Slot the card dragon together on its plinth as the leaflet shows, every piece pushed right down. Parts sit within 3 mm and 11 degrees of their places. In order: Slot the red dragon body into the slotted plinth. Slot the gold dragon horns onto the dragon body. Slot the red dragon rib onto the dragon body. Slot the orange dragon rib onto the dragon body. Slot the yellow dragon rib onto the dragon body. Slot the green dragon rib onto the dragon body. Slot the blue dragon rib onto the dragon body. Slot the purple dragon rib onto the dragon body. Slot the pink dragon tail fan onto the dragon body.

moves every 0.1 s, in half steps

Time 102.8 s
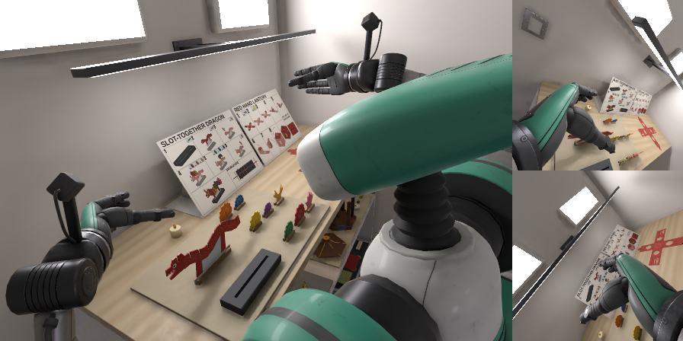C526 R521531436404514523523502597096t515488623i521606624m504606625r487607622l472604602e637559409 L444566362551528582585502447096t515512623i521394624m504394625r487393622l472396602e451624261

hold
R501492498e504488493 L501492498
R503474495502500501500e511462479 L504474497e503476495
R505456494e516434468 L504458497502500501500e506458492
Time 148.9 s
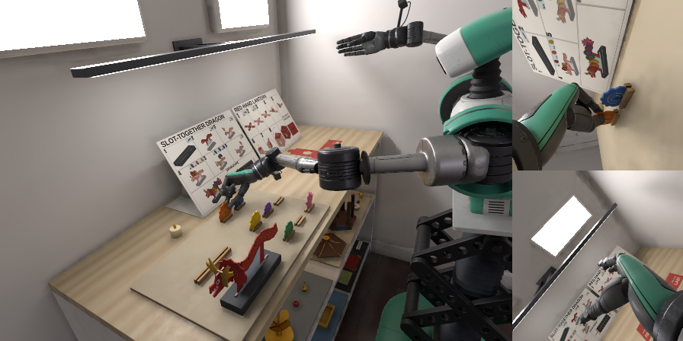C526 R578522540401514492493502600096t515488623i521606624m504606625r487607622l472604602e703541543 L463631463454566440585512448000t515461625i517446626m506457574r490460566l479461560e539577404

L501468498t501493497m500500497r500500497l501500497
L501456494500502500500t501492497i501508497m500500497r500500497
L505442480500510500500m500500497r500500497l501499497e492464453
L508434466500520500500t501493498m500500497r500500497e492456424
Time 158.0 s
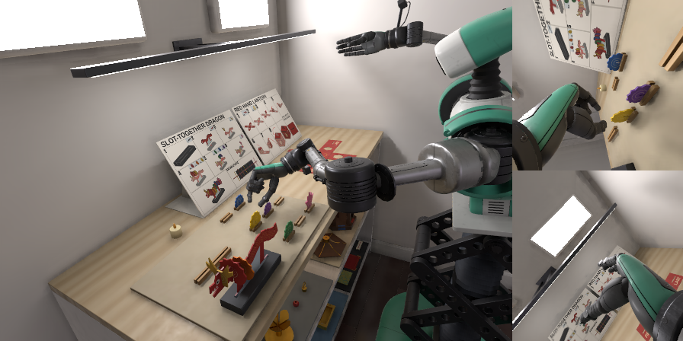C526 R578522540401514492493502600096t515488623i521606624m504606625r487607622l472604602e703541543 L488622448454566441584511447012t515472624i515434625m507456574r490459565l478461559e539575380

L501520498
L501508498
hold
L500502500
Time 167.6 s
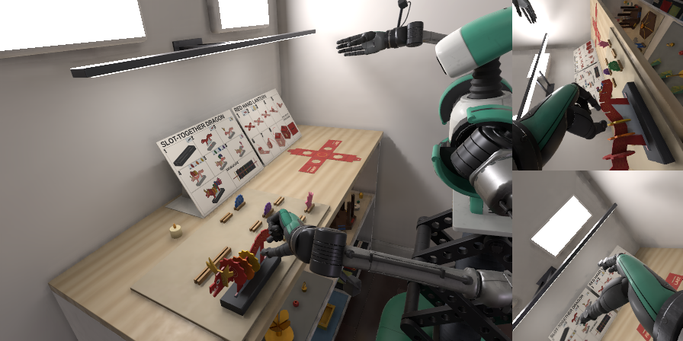C526 R578521540401513492492502600096t515488623i521606624m504606625r487607622l472604602e703541543 L497609383426558534467513407012t515472624i516434625m506457573r490459563l479462557e599589321

L523478548499464497500m500500501r500500502e538490492
L509490561501462498500l500499501
L501498564501460498500r500501502
L496502556501464498500l500499501
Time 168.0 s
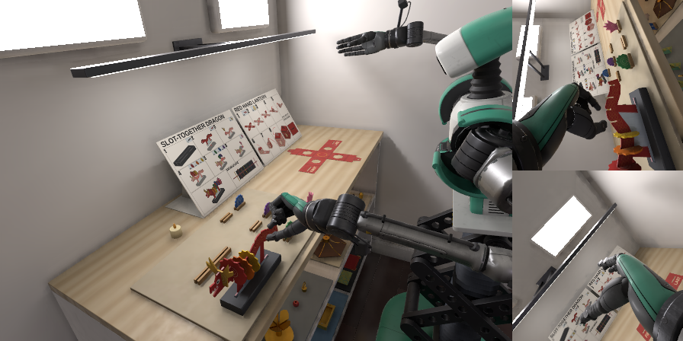C526 R578521540401513492493502600096t515488623i521606624m504606625r487607622l472604602e703541543 L498608394421560513493513401012t515472624i516434625m506457574r490460566l479461559e603583319

L495502549501470498500
L494502546501472498500
L497502550501472498500
L496502552503470499500
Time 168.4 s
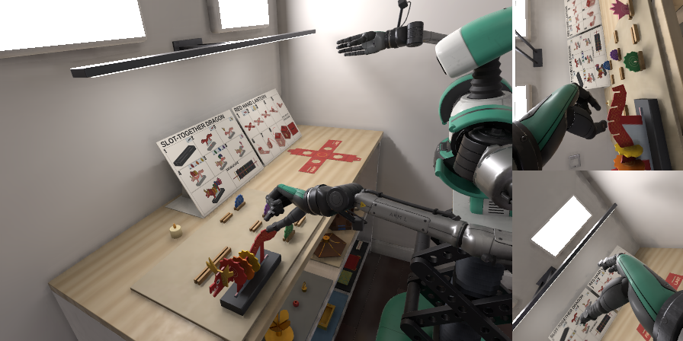C526 R578521540401513492493502600096t515488623i521606624m504606625r487607622l472604602e703541543 L497609403421562499512513402012t515472624i516434625m506457574r490460566l479461559e596575319

L495502554502466501500
L497500559500462500500
L504500563500458500500
L513500563503458499500
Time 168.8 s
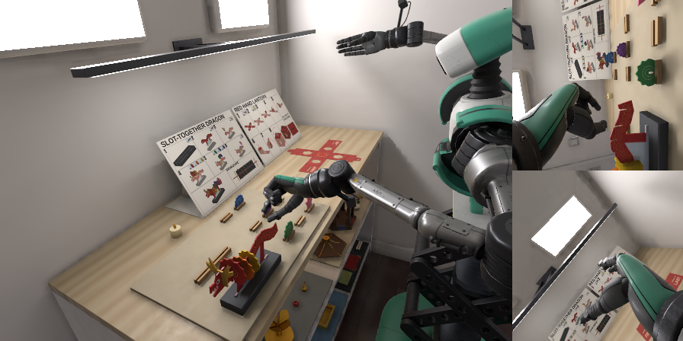C526 R578521540401514492493502600096t515488623i521606624m504606625r487607622l472604602e703541543 L498609414425563479537513408012t515472624i516434625m506457574r490460566l479461559e581576324

L521502560503458499500
L530502556501458498500
L536506552501458498500
L540510549499458497500e403460599
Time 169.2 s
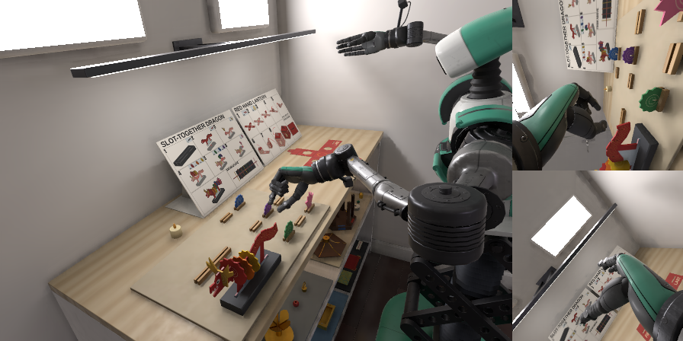C526 R578521540401514492493502600096t515488623i521606624m504606625r487607622l472604602e703541542 L504610424434564460561514422012t515472624i516434625m506457574r490460566l479461559e561570338

L538518544499458497500e413464610
L536526540499458497500e424472618
L530540533499462497500e440484609
L521548524499468497500e457498593
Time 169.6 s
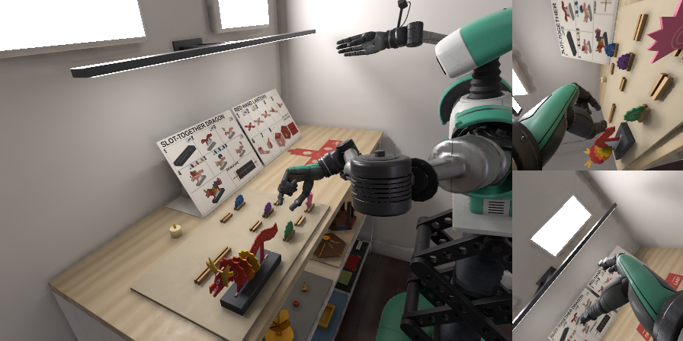C526 R578522540401514492493502600096t515488623i521606624m504606625r487607622l472604602e703541543 L511616431448565444580513441012t515472624i516434625m506457574r490460566l479461559e545564360

L512550513499476497500e474508565
L506546505499486497500
L502534501
L500522500
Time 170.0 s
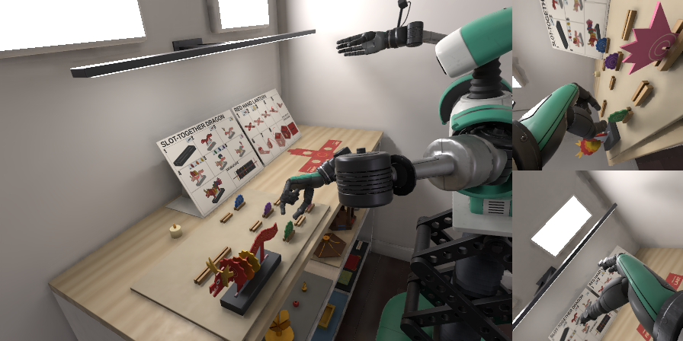C526 R578521540401514492493502600096t515488623i521606624m504606625r487607622l472604602e703541543 L512625432454565440585512448012t515472624i516434625m506457574r490460566l479461559e542567369

L500512500
hold
hold
hold
L500514500t500495500i500504500
